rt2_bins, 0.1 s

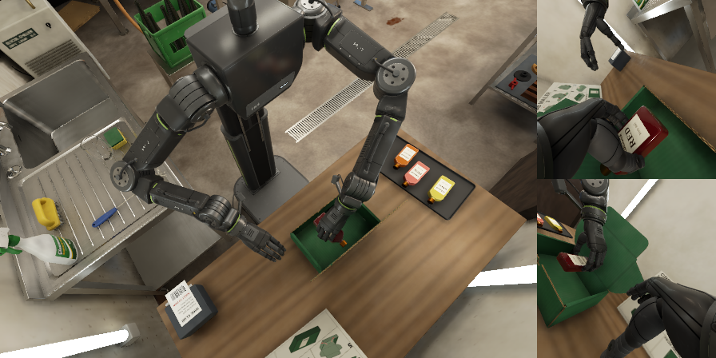R 425 -292 172, 32 10 -94, 89 29 34, 81, tips 13 -11 103, 18 89 104, 4 90 105, -11 90 102, -24 88 86. L 505 -111 117, 14 0 -99, 5 100 1, 47, tips 11 -8 105, 17 -67 105, 3 -68 106, -10 -68 102, -23 -63 92. Base. Camera 584 -332 945, -38 21 -90, 65 75 -10

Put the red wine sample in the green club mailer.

0 128 128 128 128 128 128 0 128 128 128 128 128 128 128 128 128 128 128 128 128 128 128 127 128 128 128 129 127 154 128 128 128 128 128 128 128 128 128 128 128 128 128 128 128 128 128 128
